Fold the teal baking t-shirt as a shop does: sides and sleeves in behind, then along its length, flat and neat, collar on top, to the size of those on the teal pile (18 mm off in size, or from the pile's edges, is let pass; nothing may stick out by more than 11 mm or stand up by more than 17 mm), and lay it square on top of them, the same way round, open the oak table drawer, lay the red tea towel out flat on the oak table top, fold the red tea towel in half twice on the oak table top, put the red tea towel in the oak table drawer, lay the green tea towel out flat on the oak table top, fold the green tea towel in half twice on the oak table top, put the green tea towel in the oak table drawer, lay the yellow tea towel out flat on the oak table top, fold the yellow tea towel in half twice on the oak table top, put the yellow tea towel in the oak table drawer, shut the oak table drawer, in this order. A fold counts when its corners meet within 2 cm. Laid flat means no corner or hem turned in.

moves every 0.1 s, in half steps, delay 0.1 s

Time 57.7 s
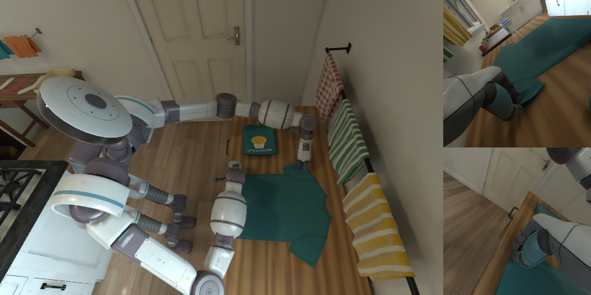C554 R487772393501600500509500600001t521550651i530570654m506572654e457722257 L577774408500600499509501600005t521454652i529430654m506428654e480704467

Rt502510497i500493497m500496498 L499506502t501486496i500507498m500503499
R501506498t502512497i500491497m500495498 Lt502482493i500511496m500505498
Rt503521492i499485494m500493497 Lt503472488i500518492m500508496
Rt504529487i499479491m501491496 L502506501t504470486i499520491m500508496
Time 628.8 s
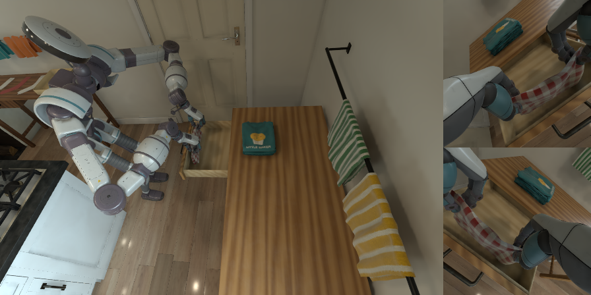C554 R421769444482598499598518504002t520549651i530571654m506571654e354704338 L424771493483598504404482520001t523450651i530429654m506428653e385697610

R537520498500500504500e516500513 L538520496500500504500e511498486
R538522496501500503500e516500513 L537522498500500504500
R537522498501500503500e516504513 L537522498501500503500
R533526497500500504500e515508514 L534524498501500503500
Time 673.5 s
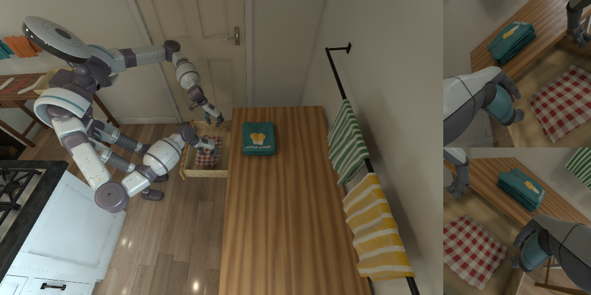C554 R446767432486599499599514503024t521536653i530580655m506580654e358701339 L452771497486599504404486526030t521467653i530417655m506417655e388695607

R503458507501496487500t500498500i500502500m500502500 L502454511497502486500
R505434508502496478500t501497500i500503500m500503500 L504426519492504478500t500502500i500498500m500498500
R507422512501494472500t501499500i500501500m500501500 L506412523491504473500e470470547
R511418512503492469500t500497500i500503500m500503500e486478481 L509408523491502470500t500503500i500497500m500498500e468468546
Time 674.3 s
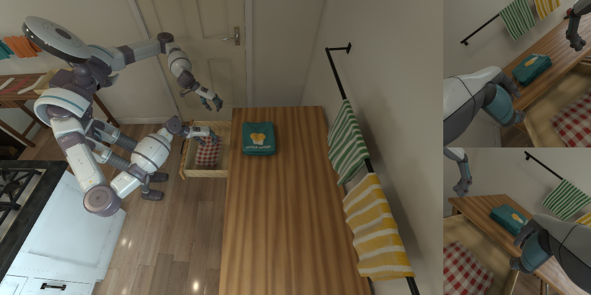C554 R452740436521598503597479512034t521531653i530585655m506586654e352696333 L457741504521598494407521530037t521471653i530413655m506413655e378687621

R521456501505492470500t500499500i500501500m500501500 L518450516492504469500t500501500i500499500m500499500e467502529
R520466499505492470500t500495500i500504500m500504500 L519464515491504470500t500503500i499497500m500497500e468510524
R521472497503492469500 L523472512492506471500e470512521
R525478495502486471500 L527480510494514472500e472510518
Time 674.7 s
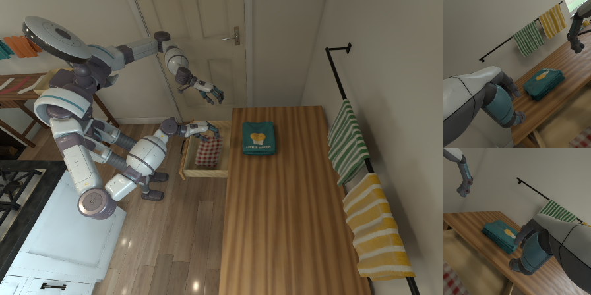C554 R457730436542591507589458517040t521528653i530588655m506589654e348696331 L462731507542590487415543530042t521473653i530411655m506411655e371687627

R529486492500482474500 L531486508496518473500e474510519
R534488488499480476500 L535488508497520475500
R536492488499480476500 L536490507496520476500
R535494487500480474500 L539494506496520476500
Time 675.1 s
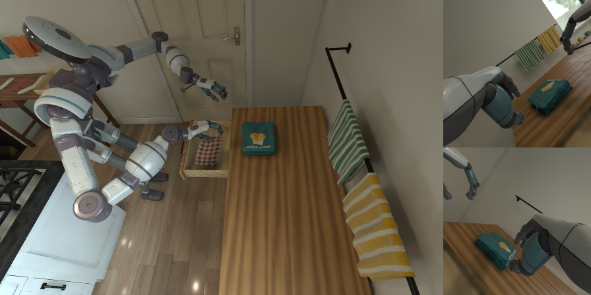C554 R464726434557581513576442528044t521526653i530590655m506590654e343697328 L469726508556580479430559540044t521474653i529409655m506410655e366689631

R535496487500480474500 L537496505497520475500
R532498487498478477500 L534498506499522476500
R531498489497478479500 L530500505502522478500
R528500490495478478500 L529500507504522479500
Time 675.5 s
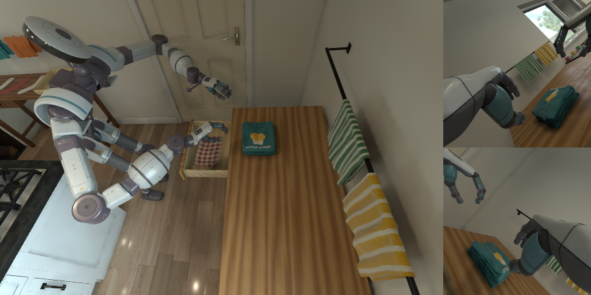C554 R472724432569569522557430542044t521526653i530590655m506590654e339701328 L478725509565568468451571550044t521474653i529409655m506409655e363695631

R528502490492478478500 L527500506504522479500
R526502488491478480500 L527500506505522477500
R525500490491476480500 L526500507507522478500
R524500492491476480500 L526502507506522480500
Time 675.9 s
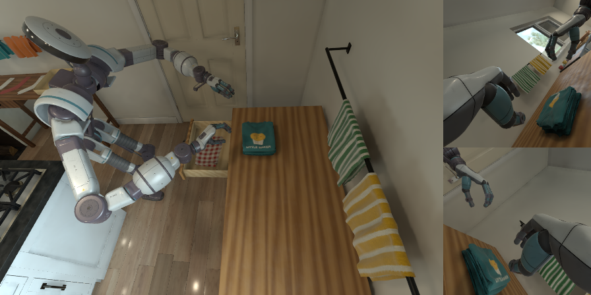C554 R478724430574560530538426555044t521526653i530590655m506590654e339706330 L484724509569559459472574561044t521474653i529409655m506409655e361704629

R524502492491478480500 L526500505506522480500
R524502492492478478500 L524504503507522478500
R524502492491478480500 L526502505507522478500
R524502492489480481500 L526504505509520479500e512548460
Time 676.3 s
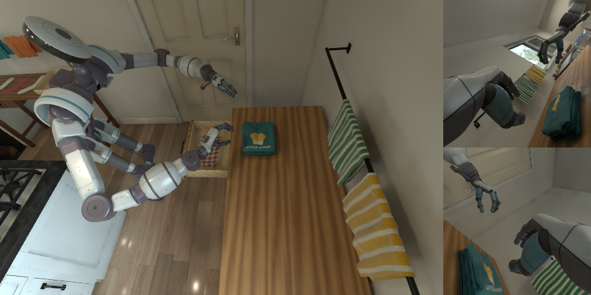C554 R483724429577551539516426565044t521526653i530590655m506590654e341713334 L489724510570551450495574567044t521474653i529409655m506409655e361717622

R525500495487480480500e524516522 L525500502511518479500e518532464
R522504495484482480500e526510522 L523502501513518480500e524514470
R524504496481484481500e529502518 L523502501513516480500
R525500495481484481500e531496518 L523502501516516479500
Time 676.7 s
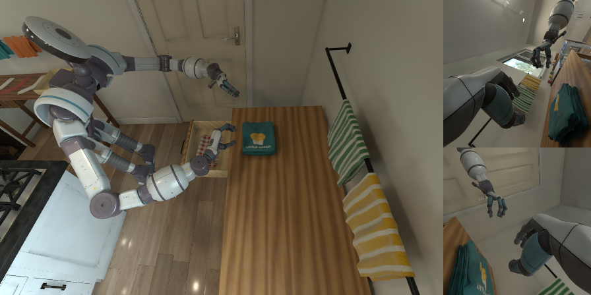C554 R488724428578544544496433574044t521526653i530590655m506590654e346715338 L494724510571544445516567573044t521474653i529409655m506409655e366722615

R523504498480482483500e533494519 L523504501516516479500
R522502495480482483500e533492519 L524500499516516479500
R522506495482484484500e535492520 L522504500516516479500
R522506495483484482500e535490520 L522504500516516479500
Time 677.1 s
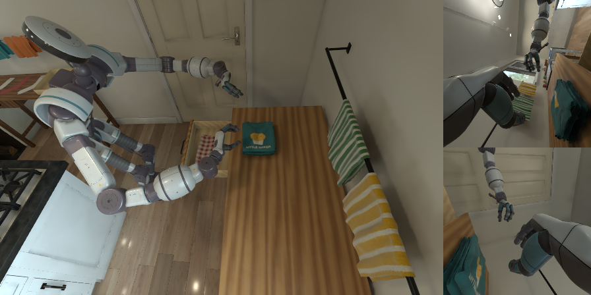C554 R492725427578540548479445581044t521526653i530590655m506590654e352714342 L499725510571540441533555577044t521474653i529409655m506409655e371721610

R523504498481484481500 L523506501517516480500
R524504496481484481500 L523504498517516480500
R521506497482484484500 L522504500517516480500
R518506497484484485500 L520506499514516483500
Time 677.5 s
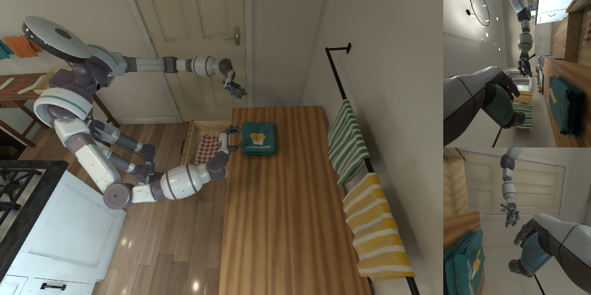C554 R498726427577535553460462583044t521526653i530590655m506590654e361712348 L504726510569535436552537577044t521474653i529409655m506409655e379718603

R517504499485486486500 L517504499513512484500
R513504499488490490500 L513504499510508488500
R508502498490494494500 L507500500507506493500
L503500499505504496500
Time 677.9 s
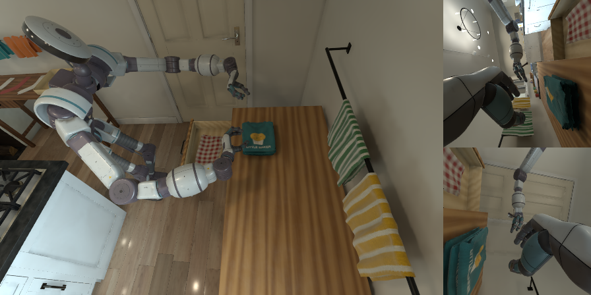C554 R501727426576534556450473583044t521526653i530590655m506590654e366710351 L506727510567533433561527574044t521474653i529409655m506409655e384716599

hold
R500500500500500500500
hold
hold
B503498500
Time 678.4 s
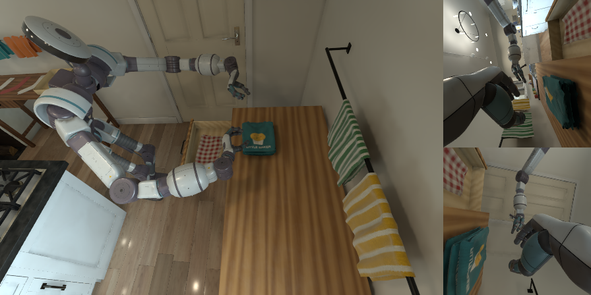C554 R501726426575534556450474583044t521526653i530590655m506590654e367710351 L507727510567533433562525574044t521474653i529409655m506409655e384715599

B507494500
B513489500
B518485499
B523481499
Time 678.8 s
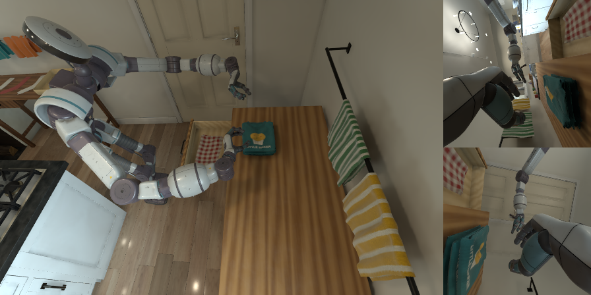C554 R504726423576534556450474583044t521526653i530590655m506590654e371710347 L510726507567533433562525574044t521474653i529409655m506409655e389715595

B527477499
B532474500
R501502498 B535471500
B538468499
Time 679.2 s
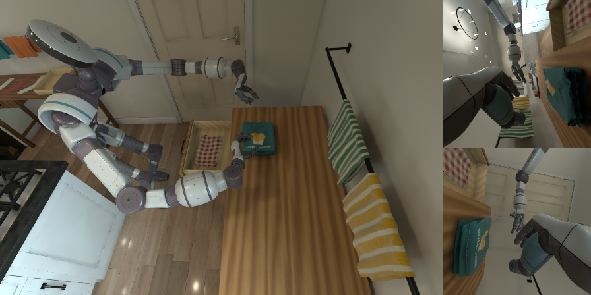C554 R514726413576534556450474583044t521526653i530590655m506590654e380710338 L520726497567533433562525574044t521474653i529409655m506409655e398715586

B541466499
B544464499
B545463499
B546462499
